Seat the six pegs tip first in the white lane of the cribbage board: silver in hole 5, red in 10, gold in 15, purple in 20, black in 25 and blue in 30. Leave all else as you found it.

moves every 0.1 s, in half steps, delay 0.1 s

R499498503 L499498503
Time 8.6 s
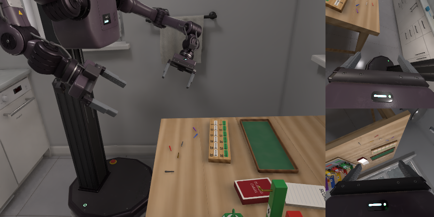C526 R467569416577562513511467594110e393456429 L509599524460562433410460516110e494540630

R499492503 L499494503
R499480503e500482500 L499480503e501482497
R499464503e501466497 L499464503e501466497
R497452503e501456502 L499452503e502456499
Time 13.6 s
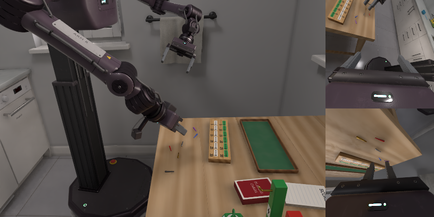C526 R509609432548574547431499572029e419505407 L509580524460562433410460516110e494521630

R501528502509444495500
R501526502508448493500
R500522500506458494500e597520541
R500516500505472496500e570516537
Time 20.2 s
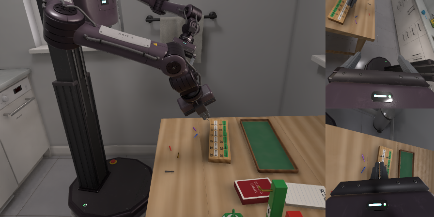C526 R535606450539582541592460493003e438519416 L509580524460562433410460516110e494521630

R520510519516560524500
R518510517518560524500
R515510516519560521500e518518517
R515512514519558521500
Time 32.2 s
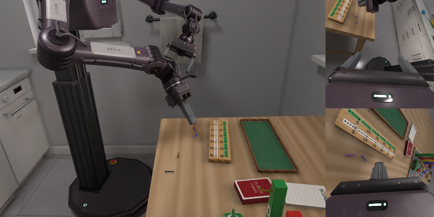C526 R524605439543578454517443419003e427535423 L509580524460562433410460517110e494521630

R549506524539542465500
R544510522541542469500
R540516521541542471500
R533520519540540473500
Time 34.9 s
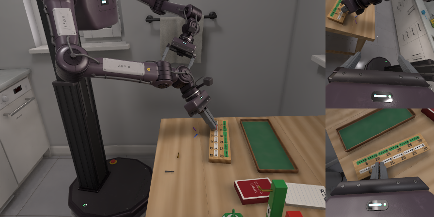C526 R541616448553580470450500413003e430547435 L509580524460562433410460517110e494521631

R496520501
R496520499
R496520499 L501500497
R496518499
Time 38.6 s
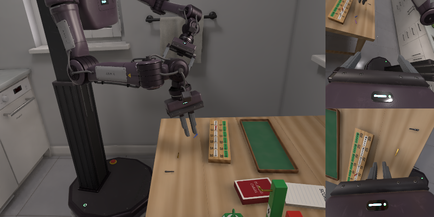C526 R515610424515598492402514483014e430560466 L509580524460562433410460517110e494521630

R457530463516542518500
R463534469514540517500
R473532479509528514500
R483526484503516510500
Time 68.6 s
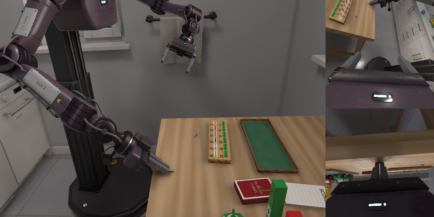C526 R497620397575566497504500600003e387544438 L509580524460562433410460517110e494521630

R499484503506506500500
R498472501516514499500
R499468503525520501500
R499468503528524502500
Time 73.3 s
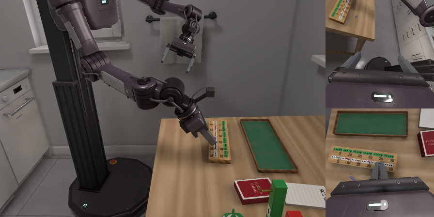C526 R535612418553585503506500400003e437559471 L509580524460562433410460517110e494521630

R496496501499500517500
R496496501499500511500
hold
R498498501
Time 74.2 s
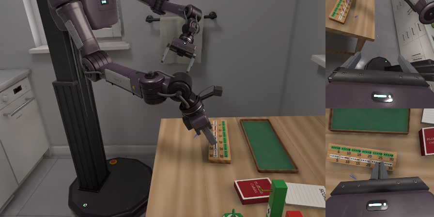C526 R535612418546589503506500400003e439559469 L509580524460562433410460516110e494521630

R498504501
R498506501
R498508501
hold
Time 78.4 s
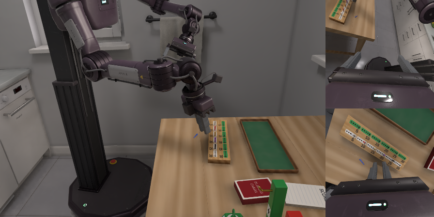C526 R529608432521598501552490415014e439558468 L509580524460562433410460517110e494521630

R481512541493464519500
R483524539495466518500
R483532534497468518500
R485536528498470515500
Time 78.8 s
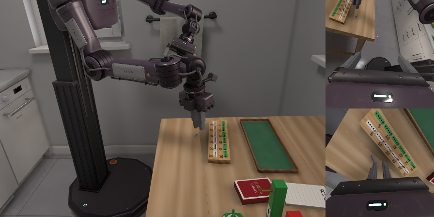C526 R525612441507600501574495433014e441558468 L509580524460562433410460517110e494521630

R489534518499478511500
R491528513500488506500
R494516506499494503500
hold
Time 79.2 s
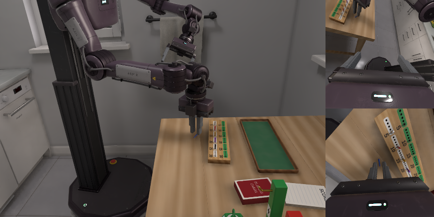C526 R523619444500600500582500443014e442557466 L509580524460562433410460517110e494521630

hold
hold
R500504500
R500510500502498499500
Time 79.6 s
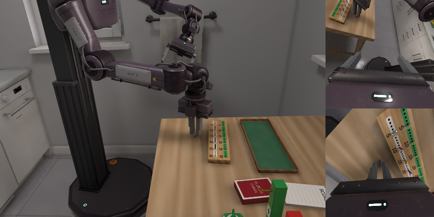C526 R523620444500600500583500444014e441557465 L509580524460562433410460517110e494521630

R500510500
R498508501
hold
hold
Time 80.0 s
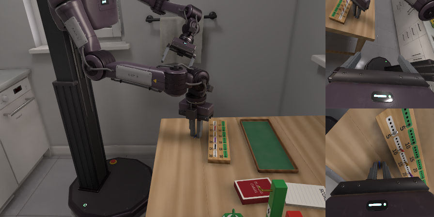C526 R523622444500600500584500445015e441557464 L509580524460562433410460517110e494521630

R498500501500500500485
hold
hold
hold
hold
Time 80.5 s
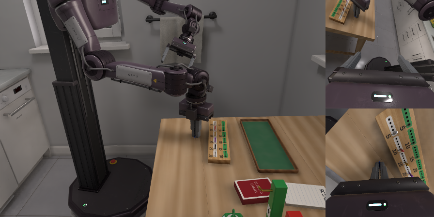C526 R524622444500600500584500445003e442557464 L509580524460562433410460517110e494521630

R496500501
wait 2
R496494501500484500500
R496488501500466500500
R497486499500450500500
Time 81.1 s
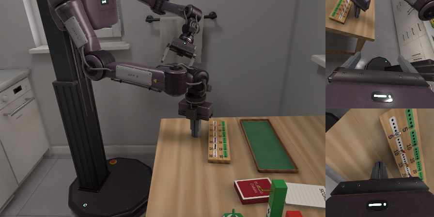C526 R523621444500600500588500453003e441557464 L509580524460562433410460517110e494521630

R498490501500436500500
R498496501500436500500
R498504501500444500500
R497508499500460500500
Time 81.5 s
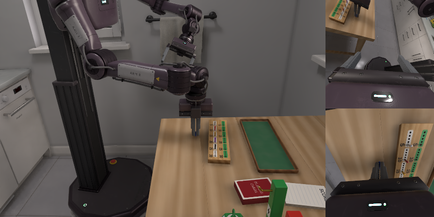C526 R523621444500600500600500501003e444554460 L509580524460562433410460517110e494521630

R498506501502478499500
R496504501502490499500
R496502501499496498512
hold
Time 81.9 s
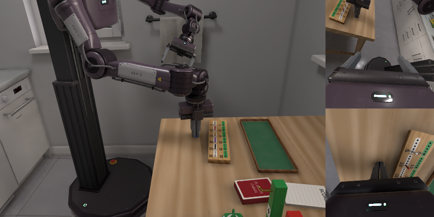C526 R523622444500600500599500512003e444554458 L509580524460562433410460517110e494521630

hold
hold
hold
hold
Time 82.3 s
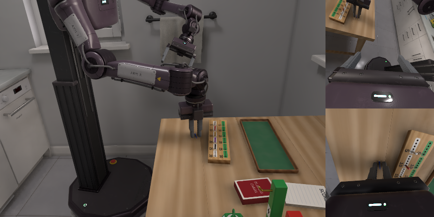C526 R523622444500600500599500512015e444554457 L509580524460562433410460516110e494521630

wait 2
R497494499485502500500
R497488499470502499500
R498484501456500495500
R499484504445498492500
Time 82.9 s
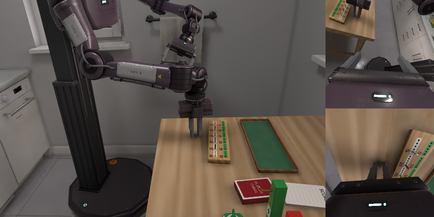C526 R523621444500599489599501511015e441554456 L509580524460562433410460517110e494521630

R497488505439500492500
R497494505441500493500
R497498505446500494500
R497496503450500494500
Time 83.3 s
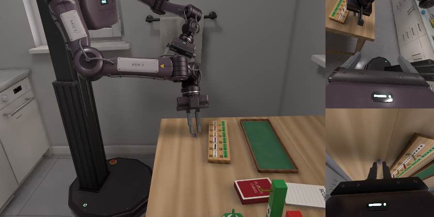C526 R523619445506582444599500511015e443549445 L509580524460562433410460516110e494521630

R496496501463500497500
R496496501479498498500
R496498501491498499500
hold
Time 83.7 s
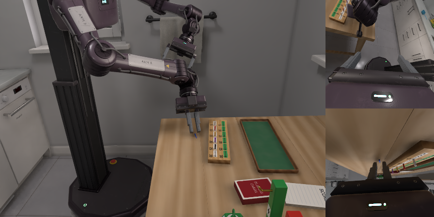C526 R523618445509566426599500512015e448546445 L509580524460562433410460517110e494521630

R498498501500500500500
hold
R501500502
R500504500
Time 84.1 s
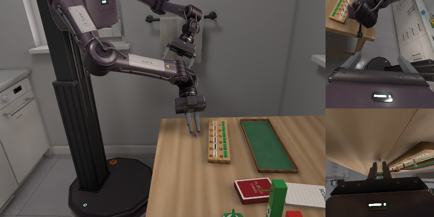C526 R523618445509566426599500512015e448546446 L509580524460562433410460516110e494521630

R500506500
R497506499
R497506499
R498504501
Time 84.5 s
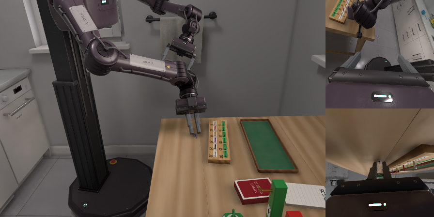C526 R523620445509566426599500512015e449546446 L509580524460562433410460517110e494521630

hold
R498500501
R498500501500500500485
hold
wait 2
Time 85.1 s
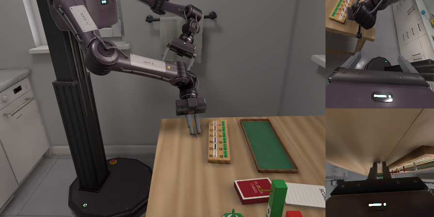C526 R523620445508566425599500512007e449545446 L509580524460562433410460517110e494521630

hold
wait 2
R497492499503502495500
R497484499503506491500
R497474499505510482500
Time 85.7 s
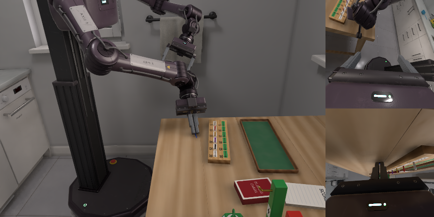C526 R523619445509567426599498510003e448546445 L509580524460562433410460517110e494521630

R497468499506514473500
R497468499510518470500
R497474499510518472500
R498484501505510484500
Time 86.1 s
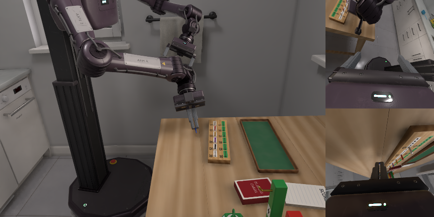C526 R523614445514568428598481500003e444545441 L509580524460562433410460517110e494521630

R498494501
hold
hold
R499488496504508486500
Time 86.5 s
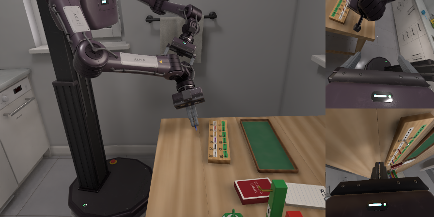C526 R523612445515569429596474495003e443545440 L509580524460562433410460517110e494521630

R500476492510518472500
R501474483517526461500
R505478475521532454500
R508484470524534451500
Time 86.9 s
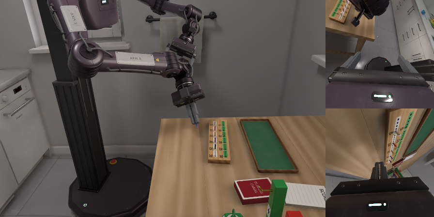C526 R524607443521572434586454477003e437543434 L509580524460562433410460517110e494521630

R508486466526536450500
R508490460529536451500
R510492457529536453500
R509496455530538455500
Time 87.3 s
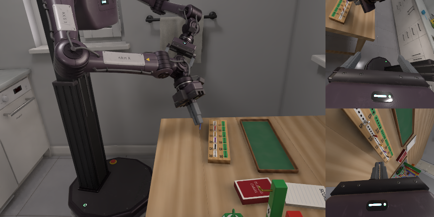C526 R526605436530575441558437449003e430542430 L509580524460562433410460517110e494521630

R511498453533540456500
R513498454536538460500
R511498455536538462500
R511502455537540463500
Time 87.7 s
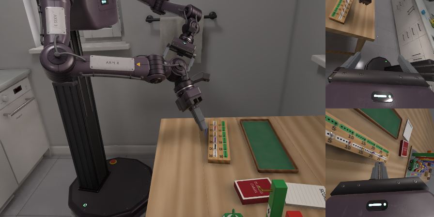C526 R529605424539578452513443419003e419547434 L509580524460562433410460516110e494521630

R509508455537542463500
R508512460538542467500
R508516464541540469500
R506518471539538471500
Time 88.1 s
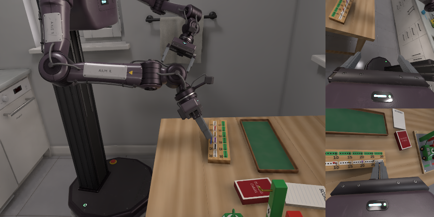C526 R532607415545580460478467408003e416553442 L509580524460562433410460516110e494521630

R505516475535534477500
R503514482524526484500
R501512491514516491500
R499506498507506496500
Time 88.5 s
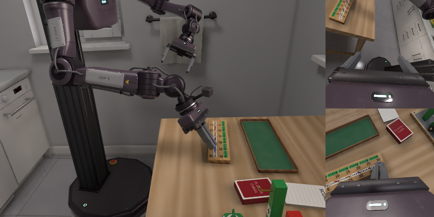C526 R533611410550581469450498413003e419558453 L509580524460562433410460517110e494521630

hold
R498498501
hold
hold
hold
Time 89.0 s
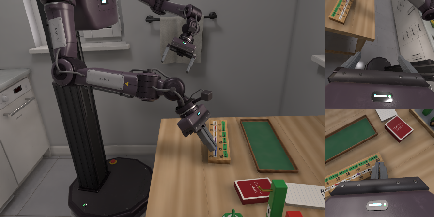C526 R533612409551581470449500414003e419558453 L509580524460562433410460516110e494521630

R498502501
R497504503
R497504503
R499504503
R498506501
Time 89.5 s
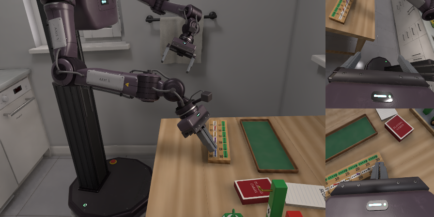C526 R533613409551581470449500414003e419558453 L509580524460562433410460516110e494521630

R498506501
R498504501
hold
hold
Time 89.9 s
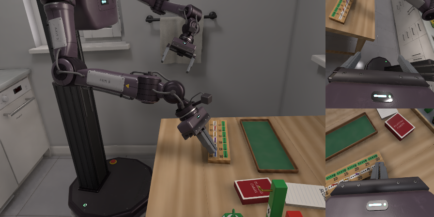C526 R533614409551581470449500414003e419558453 L509580524460562433410460516110e494521630

R498504501
R498512501
R498516501
R496518501
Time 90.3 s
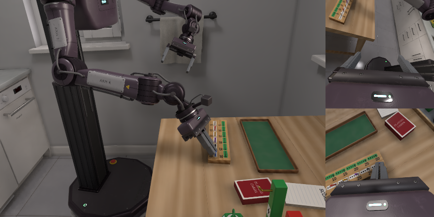C526 R533615409551580470449500414003e420558453 L509580524460562433410460517110e494521630

R496520501
R496520501501500504500
hold
hold
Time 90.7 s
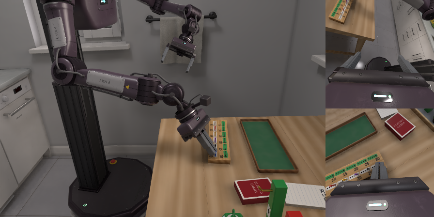C526 R533616409552579469449500414003e420558453 L509580524460562433410460517110e494521630

R496512501
R496504501
R496498501
R496494501
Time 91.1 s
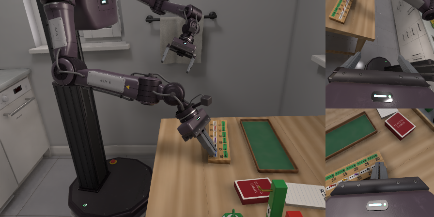C526 R533616409551580470449500414003e420558453 L509580524460562433410460516110e494521630

hold
hold
R498494501
hold
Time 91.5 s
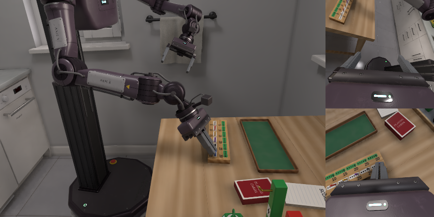C526 R533615409551581470449500414003e420558453 L509580524460562433410460517110e494521630

hold
R498498501
R498500501500500500510
R498502501500500500509
R498500501500500500512
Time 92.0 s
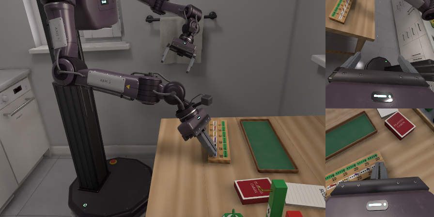C526 R533616409551581470449500414003e420558453 L509580524460562433410460517110e494521630

hold
hold
hold
hold
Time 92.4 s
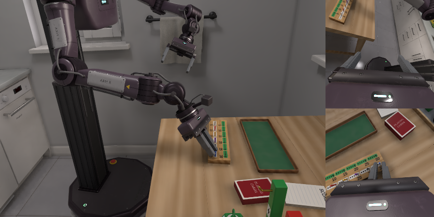C526 R533615409551581470449500414013e420558453 L509580524460562433410460517110e494521630

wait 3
R498492501
R496482501
R495470504
R492458507500500500535
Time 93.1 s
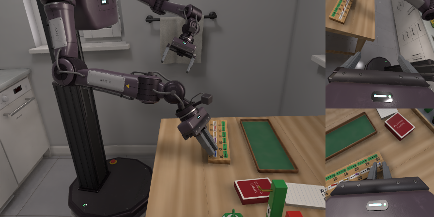C526 R533614409551581470449500414015e419558453 L509580524460562433410460517110e494521630

R486444510
R477436513500500500540
R468436518500500500540
R464442519500500500540
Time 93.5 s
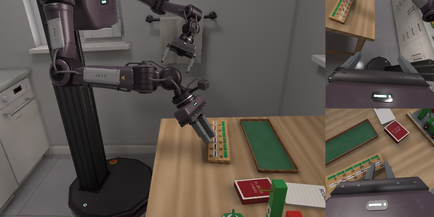C526 R529601412551581470449500414040e414559456 L509580524460562433410460517110e494521630

R470456518500500500540
R477472513500500500540
R488488508500500500533
hold
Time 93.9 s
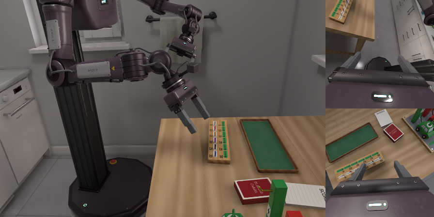C526 R523593415551581470449500414098e411560459 L509580524460562433410460517110e494521630

hold
R498498501
hold
hold
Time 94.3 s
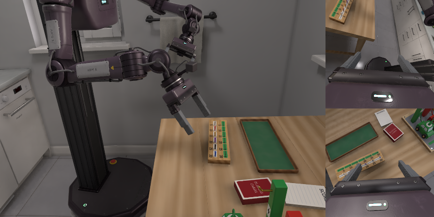C526 R523593415551581470449500414109e411560459 L509580524460562433410460517110e494521630

hold
hold
hold
hold
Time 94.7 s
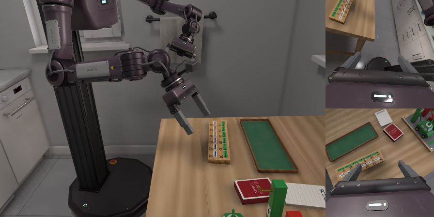C526 R523593415551581470449500414109e411560459 L509580524460562433410460517110e494521630

hold
hold
hold
hold
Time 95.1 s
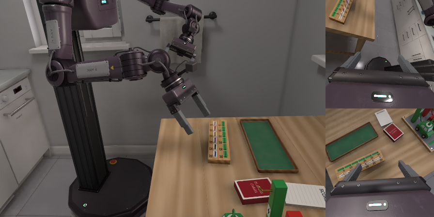C526 R523593415551581470449500414109e411560459 L509580524460562433410460517110e494521630

done
